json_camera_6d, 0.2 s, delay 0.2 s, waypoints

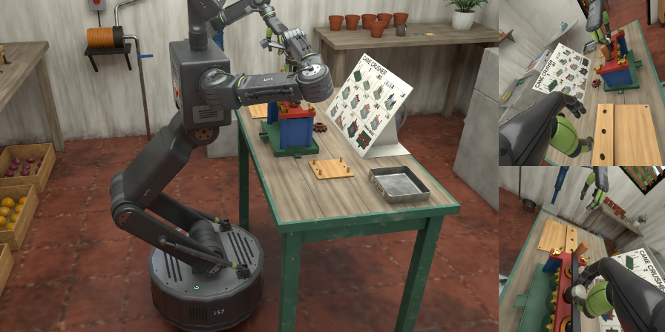R 152 -299 1684, -3 88 48, 26 -45 85, 18, tips 14 30 124, 24 61 126, 6 63 125, -10 43 56, -22 42 50. L 114 -505 1969, -1 87 50, -70 -36 62, 45, tips 15 -17 124, 23 -77 125, 6 -77 125, -10 -40 66, -21 -39 60. Base. Camera 1615, 0 -86 -50
{"right": {"position": [0.152, -0.299, 1.684], "rotation": [-0.965, -0.148, 0.217, 0.262, -0.454, 0.852], "gripper": 0.018, "thumb": [0.014, 0.030, 0.124], "index": [0.024, 0.061, 0.126], "middle": [0.006, 0.063, 0.125], "ring": [-0.010, 0.043, 0.056], "little": [-0.022, 0.042, 0.050]}, "left": {"position": [0.114, -0.505, 1.969], "rotation": [-0.714, 0.347, -0.608, -0.700, -0.361, 0.616], "gripper": 0.045, "thumb": [0.015, -0.017, 0.124], "index": [0.023, -0.077, 0.125], "middle": [0.006, -0.077, 0.125], "ring": [-0.010, -0.040, 0.066], "little": [-0.021, -0.039, 0.060]}, "base": [0.000, 0.000, 0.000]}

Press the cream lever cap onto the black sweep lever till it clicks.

{"right": {"position": [0.152, -0.297, 1.685], "rotation": [-0.965, -0.147, 0.218, 0.261, -0.455, 0.852], "gripper": 0.004, "thumb": [0.017, 0.053, 0.116], "index": [0.022, 0.048, 0.121], "middle": [0.006, 0.053, 0.121], "ring": [-0.010, 0.043, 0.055], "little": [-0.022, 0.041, 0.051]}, "left": {"position": [0.114, -0.505, 1.969], "rotation": [-0.714, 0.349, -0.607, -0.700, -0.361, 0.616], "gripper": 0.045, "thumb": [0.015, -0.017, 0.124], "index": [0.023, -0.077, 0.125], "middle": [0.006, -0.077, 0.125], "ring": [-0.010, -0.041, 0.066], "little": [-0.021, -0.039, 0.060]}, "base": [0.000, 0.000, 0.000]}
